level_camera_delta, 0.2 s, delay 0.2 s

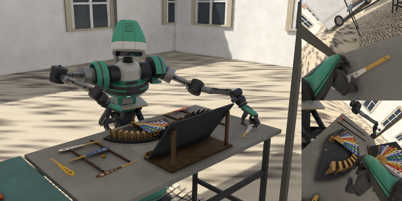R -199 639 1757, 0 100 1, 89 -1 46, 17, tips 17 24 107, 17 70 108, 6 43 74, -10 40 66, -21 39 60. L 583 743 1935, -6 99 -12, -86 1 50, 18, tips 17 -24 107, 17 -70 107, 6 -44 74, -10 -40 66, -21 -39 59. Base. Camera 757, 0 28 96, 100 1 0

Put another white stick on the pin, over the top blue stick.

R500500500500500500501t500500500i500500500m500500500r500500500l500500500 L496520500500501500501t500500500m500500500r500500499l500500500 B500500500
